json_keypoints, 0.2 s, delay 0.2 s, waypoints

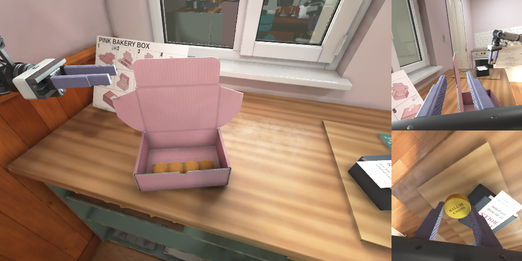R 267 -532 128, 12 -27 -95, 90 43 -1, 54. L 584 166 273, 0 -100 0, -100 0 2, 44. Base. Camera 154 -8 455, 75 -7 -66, -9 -100 0
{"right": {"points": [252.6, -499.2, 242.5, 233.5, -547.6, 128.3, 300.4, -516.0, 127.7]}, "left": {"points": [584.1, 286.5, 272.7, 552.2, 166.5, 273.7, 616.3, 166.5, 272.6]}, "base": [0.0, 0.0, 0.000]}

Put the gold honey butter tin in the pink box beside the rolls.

{"right": {"points": [322.6, -412.3, 242.7, 321.4, -459.7, 127.9, 370.3, -417.5, 128.1]}, "left": {"points": [584.0, 286.3, 273.2, 552.0, 166.3, 272.6, 616.2, 166.4, 272.1]}, "base": [0.1, 0.1, 0.001]}
